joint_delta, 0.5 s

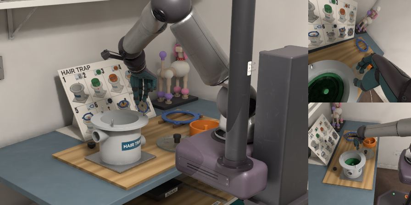R joints -73 37 -75 113 3 40 67, 481 3 216, 0 0 -100, 46 -89 0, 26, tips 15 27 124, 24 68 125, 6 67 125, -10 40 66, -21 39 59. Torso joints 730. Base. Camera -712 1014 685, 71 -64 -29, -67 -74 0

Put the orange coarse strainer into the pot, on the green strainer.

R714549542507547465500501t500500500i500500500m500500500r500500500l501500500
